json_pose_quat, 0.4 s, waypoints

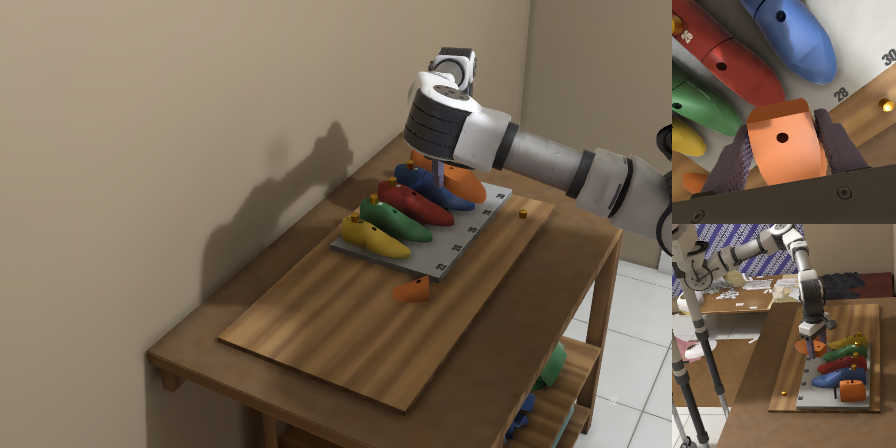R 687 -283 124, -1 1 -100, -54 -84 0, 55. Base. Camera 199 1065 928, 41 -74 -54, -89 -46 -4
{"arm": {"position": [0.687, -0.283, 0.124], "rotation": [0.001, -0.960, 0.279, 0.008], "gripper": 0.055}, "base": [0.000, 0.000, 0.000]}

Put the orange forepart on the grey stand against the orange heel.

{"arm": {"position": [0.731, -0.406, 0.113], "rotation": [-0.003, -0.999, 0.044, 0.004], "gripper": 0.045}}
